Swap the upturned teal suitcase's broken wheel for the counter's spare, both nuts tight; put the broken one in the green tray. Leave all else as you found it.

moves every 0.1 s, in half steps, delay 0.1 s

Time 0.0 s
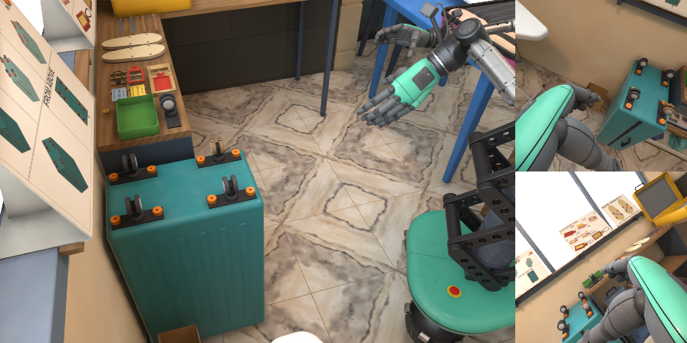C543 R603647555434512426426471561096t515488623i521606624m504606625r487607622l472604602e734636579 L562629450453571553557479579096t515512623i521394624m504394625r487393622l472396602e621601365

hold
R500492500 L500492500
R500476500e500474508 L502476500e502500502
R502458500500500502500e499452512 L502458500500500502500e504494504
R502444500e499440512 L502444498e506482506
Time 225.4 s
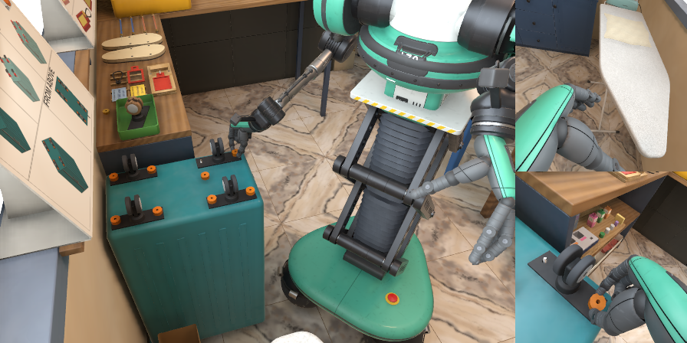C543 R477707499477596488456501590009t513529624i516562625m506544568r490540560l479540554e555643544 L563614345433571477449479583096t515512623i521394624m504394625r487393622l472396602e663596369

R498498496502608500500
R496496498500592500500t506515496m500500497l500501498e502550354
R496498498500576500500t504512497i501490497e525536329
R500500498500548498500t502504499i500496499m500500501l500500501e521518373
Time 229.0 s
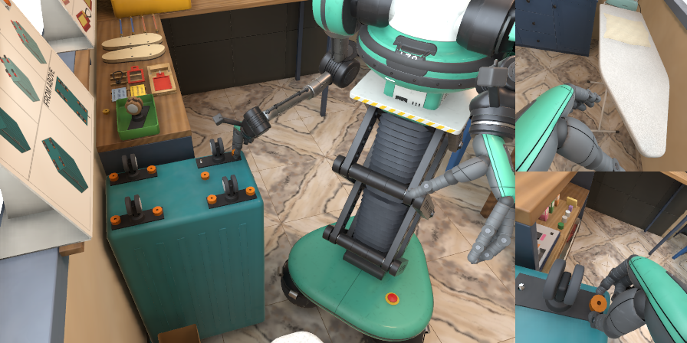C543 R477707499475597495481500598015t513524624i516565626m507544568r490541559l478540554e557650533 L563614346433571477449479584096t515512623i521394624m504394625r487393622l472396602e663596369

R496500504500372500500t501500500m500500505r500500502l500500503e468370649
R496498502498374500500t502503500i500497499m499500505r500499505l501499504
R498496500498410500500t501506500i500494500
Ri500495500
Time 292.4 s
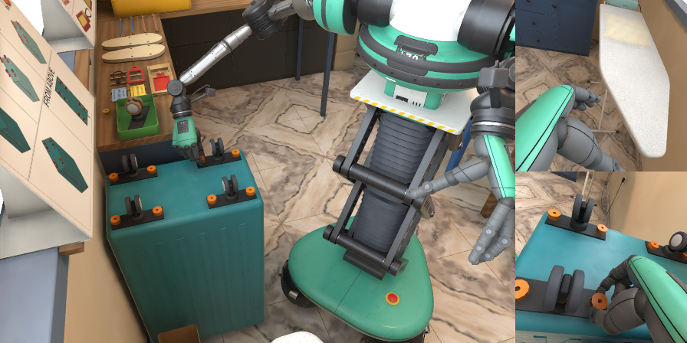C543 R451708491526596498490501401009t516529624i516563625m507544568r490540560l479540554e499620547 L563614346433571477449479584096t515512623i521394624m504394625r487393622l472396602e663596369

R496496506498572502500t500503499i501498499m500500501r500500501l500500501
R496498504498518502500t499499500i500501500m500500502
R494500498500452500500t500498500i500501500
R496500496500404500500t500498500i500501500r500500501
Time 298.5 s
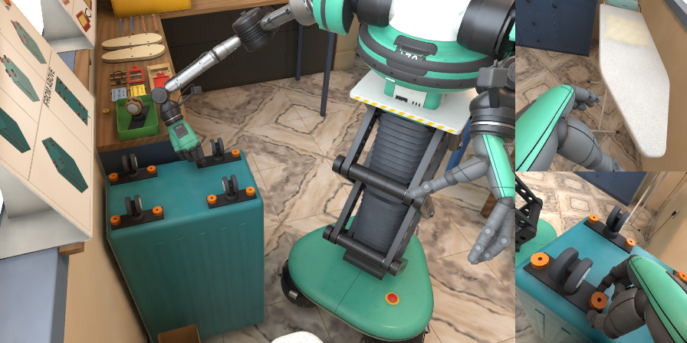C543 R451708491522597513553499415017t515525624i516569626m506544568r490540560l478540554e491624533 L563614346434571477449479583096t515512623i521394624m504394625r487393622l472396602e663596369

R504498496502396498500t500504501i500494500m500500506r500500506l501499505
R502498498504440498500t500504500i499497500
Rt500506500i499496500
Rt500505500i500495500l500500501
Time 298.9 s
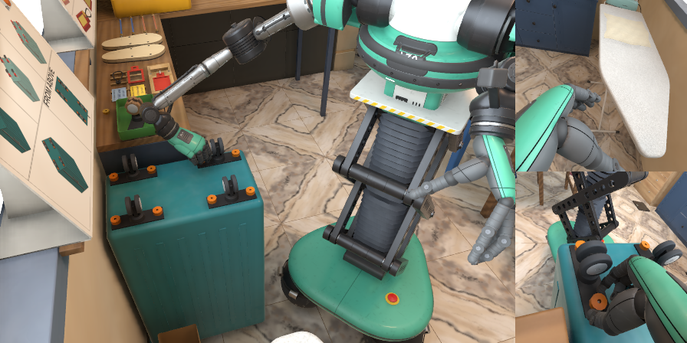C543 R451707491509597524594499466012t515527625i516566626m506543573r490540565l479539559e486626519 L563614345434571477449479583096t515512623i521394624m504394625r487393622l472396602e663596369

R500500500500500500500t500499500
Rt500502500i500499500
Rt501508498i501495498m500500499r500500499l500500499
R500500500500506500500t501514496i502490496m500500497r500500497l500500497
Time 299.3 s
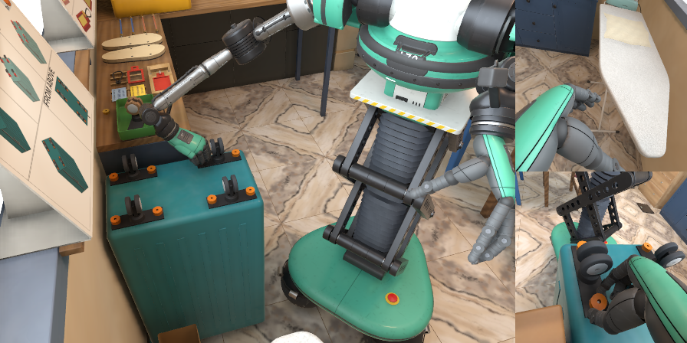C543 R451707491509596525594500467011t515528625i515565626m506544574r490540566l479539560e486626519 L563614346433571477449479583096t515512623i521394624m504394625r487393622l472396602e663596369

R498500502500544502500t501516495i502486496l501500497
R498500502500590502500m500500497r500500497
R496500504498616500500m500500497r500500497l501501497e528486585
R496500504498618500500m500500497
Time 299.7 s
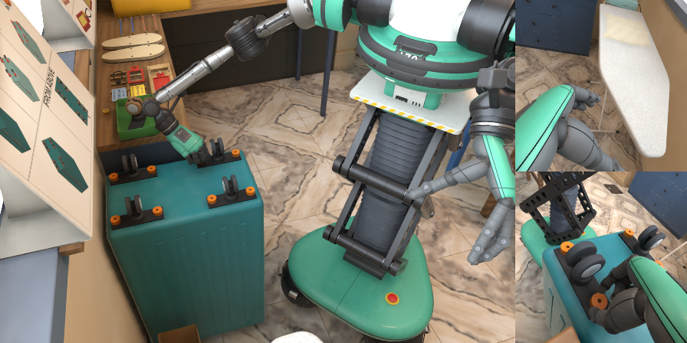C543 R451707491517596520574501433008t514530624i516564625m506544571r490540563l479539557e488626524 L563614345434571477449479584096t515512623i521394624m504394625r487393622l472396602e663596369

R496500504498616502500t503515496m500500497r500500497
R496500502498614502500t503514496m500500497r500500497l500500498
R498500504498614502500
R500500504498620502500m500500497r500501497l500500498
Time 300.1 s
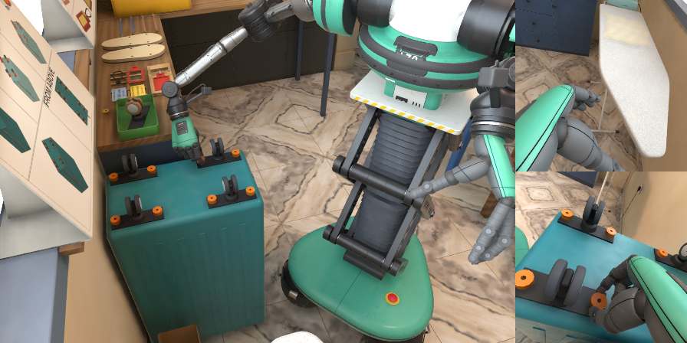C543 R451708491526596502504501400008t515531624i516564625m507544567r491540559l479540553e496621544 L563614346433571477449479584096t515512623i521394624m504394625r487393622l472396602e663596369

R500498504498604502500t501508498i501493498m500500499r500500499l500500499
R498498504498558502500t500501500i500499500m500500501r500500501l500500501
R498500500498496500500t500499500i500501500
R496502496500434500500t500498500i500501500
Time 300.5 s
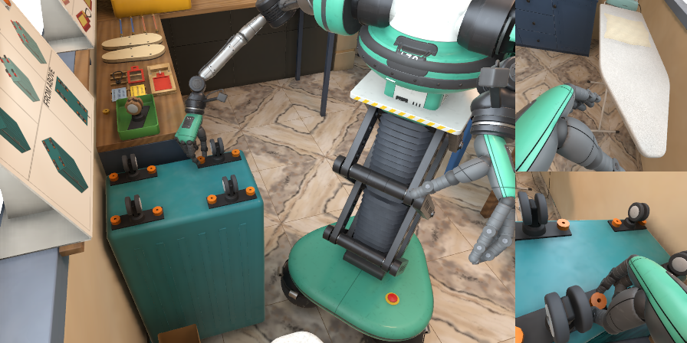C543 R451707491523597487450500413010t515530625i516566626m507544566r491540559l479540553e509616557 L563614346433571477449479583096t515512623i521394624m504394625r487393622l472396602e663596369

R498500494500396500500t500498500i500502500e429522429
R498498496500384500500t500497500i500502500
R500496498502384500500t499495500i500503500m500500502r500500502l500500502
R502498498502382500500m500500505r500499503l500500503
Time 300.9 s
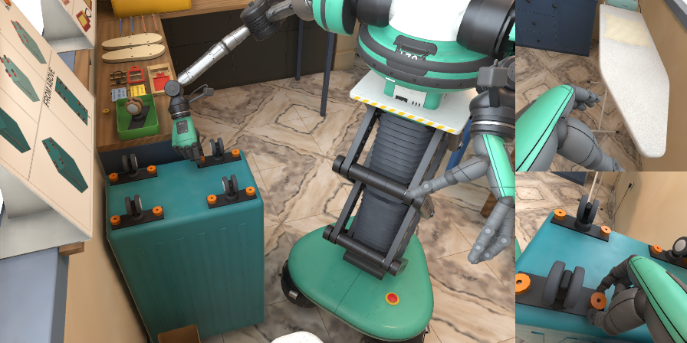C543 R451708491526597503516499401014t516527625i516568626m507544567r491540559l479540554e498621545 L563614346434571477449480583096t515512623i521394624m504394625r487393622l472396602e663596369

R504496498502380500500t499498500m500500505r500500502l500500503
R506498496502376498500m500500502r500500502l500500503
R506498498504382498500t500504500i499496500m500500503r499501504l500499503
R502498498504420500500t500506500i499494500
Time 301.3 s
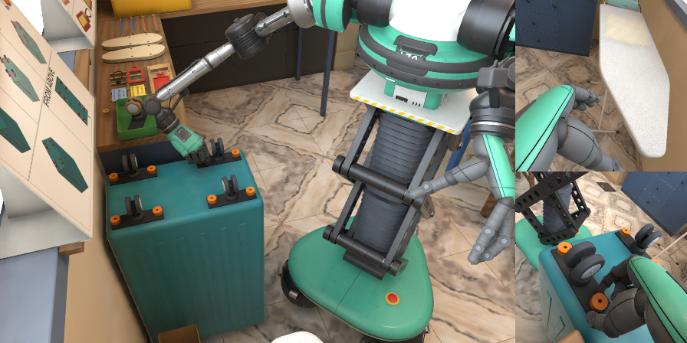C543 R451708491514597521584499446018t515524625i516570626m507544572r491540563l478540557e488625525 L563614346434571477449479583096t515512623i521394624m504394625r487393622l472396602e663596369

R502498500502466500500t500506500i500494500
Rt500505500i501493500r500500501
Rt500501499i500496499
R500500500t501507498i501492498m500500499r500500499
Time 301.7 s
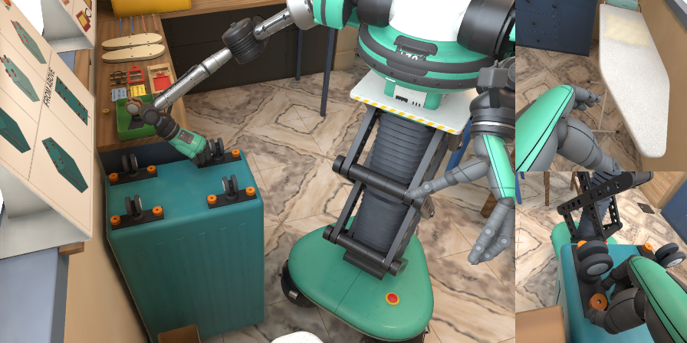C543 R451707491509597524595500468011t515528625i515565626m507544574r490540566l478539559e486625519 L563614346434571477449479584096t515512623i521394624m504394625r487393622l472396602e663596369

R500500500500510500500t502513496i502487496m500500497r500500497l501501497
R498500502500552500500t502516496i503485495
R496500504500594500500t501515496m500500497r500500497
R494498504500616500500t502516495i502486495m500500497r500500497l501500498
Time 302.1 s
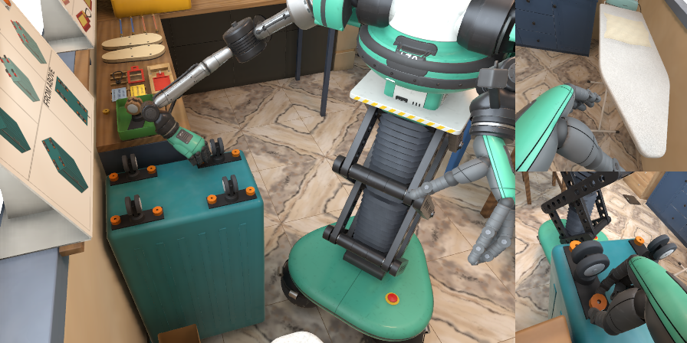C543 R451708491514597522585500447009t514529624i516563626m507544571r490540563l479540557e486625521 L563614345434571477449479583096t515512623i521394624m504394625r487393622l472396602e663596369

R496498504498618502500t503515496i501485495m500500497l500500498
R496498504498616502500t504515496m500500497r500500497l500500498
R496498504498614502500
R496500504498616500500t504514496m500500497r500501497l500501498
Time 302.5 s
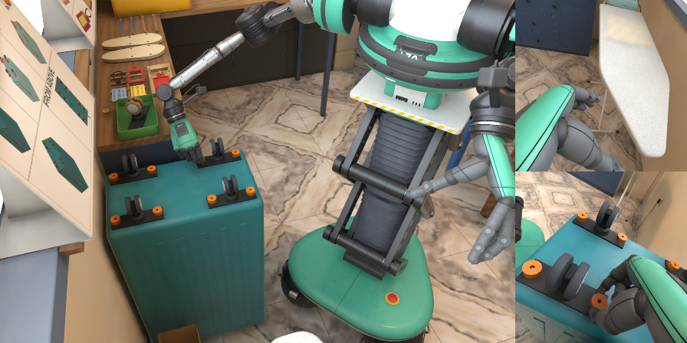C543 R451708491526596506521500402009t514530624i515564626m507544568r490540560l479540554e494623539 L563614346433571477449479584096t515512623i521394624m504394625r487393622l472396602e663596369

R498500506498620500500e578470589
R500498506498598502500t502507498i501493498m500500499r500500499l500500499
R500498504498554502500t502500500i500501500m500500502r500499501l500499501
R498500500500492502500t504499501m500500502
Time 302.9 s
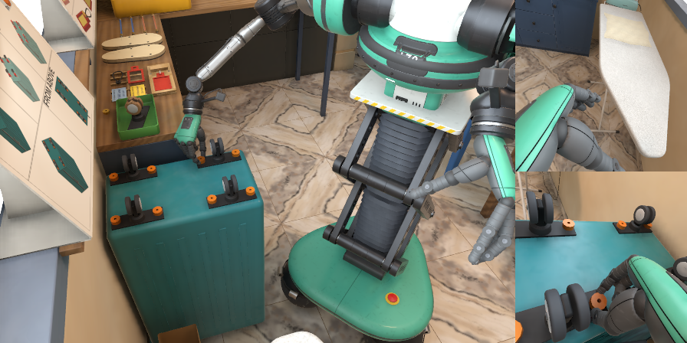C543 R451707491523596488452500412009t511530624i515564626m507544566r490541558l478540553e508617556 L563614346433571477449479583096t515512623i521394624m504394625r487393622l472396602e663596369

R498502498500430500500t504498501i500501500r500500501
R498500496500392500500t502498500i500501500
R498498496500384500500t501497500i500502500
R500496496502386500500t500495500i500504500m500500502r500500502l501500502
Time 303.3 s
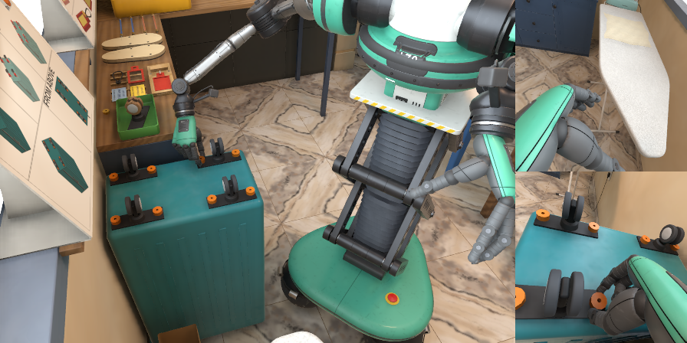C543 R451708491526597499499499400013t515527624i515567626m507544568r490540559l478540554e502621549 L563614346434571477449479583096t515512623i521394624m504394625r487393622l472396602e663596369

R504498498502384500500t500497500m500499504l501500504
R504498498502380500500
R506498496502376498500m499500504r500500502l500500503
R504496496504384498500m499500503r500500502
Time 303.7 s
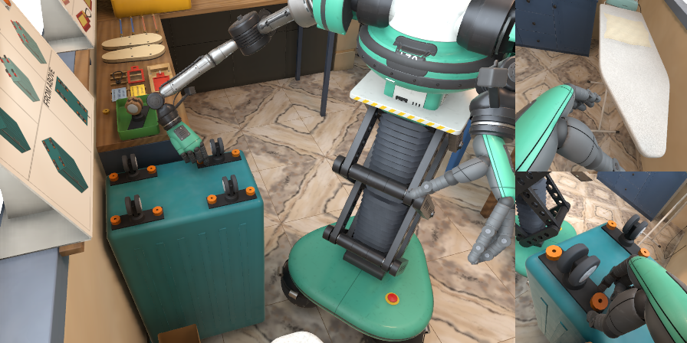C543 R451708491518597517572499430018t515524624i515570626m507543571r490540561l479540557e490625530 L563614346434571477449479583096t515512623i521394624m504394625r487393622l472396602e663596369

R502498498504424500500i500499499r500500502l500500502
Rr500500502
Rr500500502
Rr500500502
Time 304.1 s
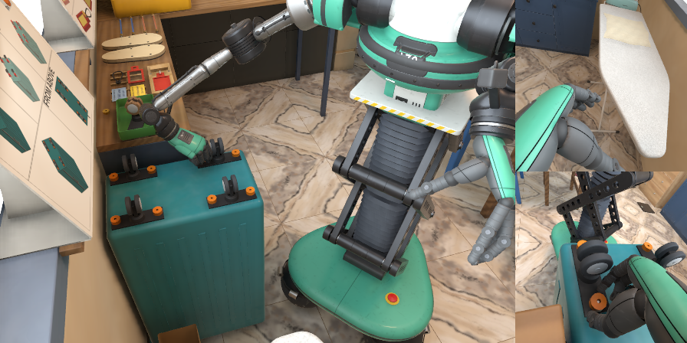C543 R451707491508597524595500468017t515524624i516569625m506543574r490540564l479539559e486626520 L563614345434571477449479583096t515512623i521394624m504394625r487393622l472396602e663596369

hold
hold
R500498498500502500500i499501500
R498498498500504500500t500505500i499497500
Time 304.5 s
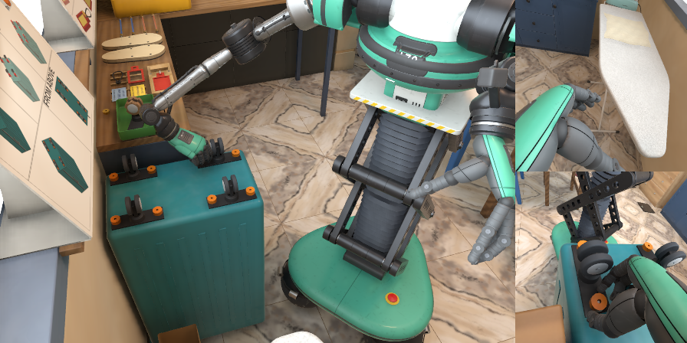C543 R451707491508597525595500467017t515524624i516569625m506543574r490540566l479540560e486626519 L563614346434571477449479583096t515512623i521394624m504394625r487393622l472396602e663596369

hold
Rt500505500i500496500
Rt500504500i500496500
Rt500499500i500496500
Rt500499500i500496500
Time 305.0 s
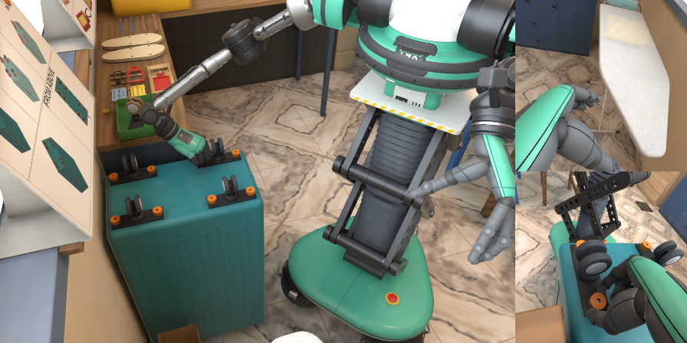C543 R450707491509597525594500466011t515529625i515566625m506543574r490540566l479540560e486626519 L563614346434571477449479583096t515512623i521394624m504394625r487393622l472396602e663596369

Rt501510497i501492498
Rt503526491i504478491m500500498r500500498l500500498
Rt505538483i507466483m500500497r500500497
Rt505538482i507465482m500500497l501500497
Rm500500497r500500497
Ri507465482m500500497r500500497l501501498
Rm500500497l500500498
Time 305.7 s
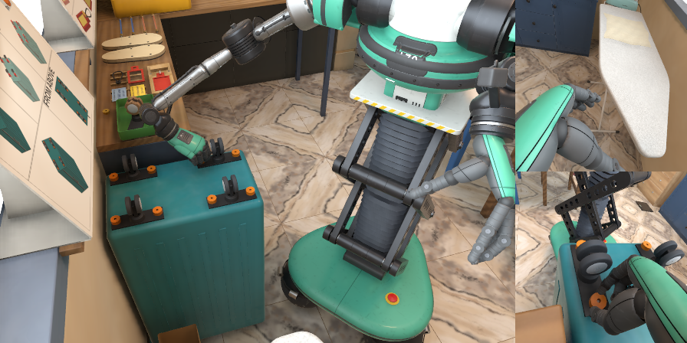C543 R450707491509597525594500466007t514531624i515563625m506543570r490540562l479540556e486626519 L563614346434571477449479584096t515512623i521394624m504394625r487393622l472396602e663596369

Rm500500497r500500497l500500498
hold
Rt506537482m500500497r500501497l500501498
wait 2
R502498498m500501498r499501499l500501498
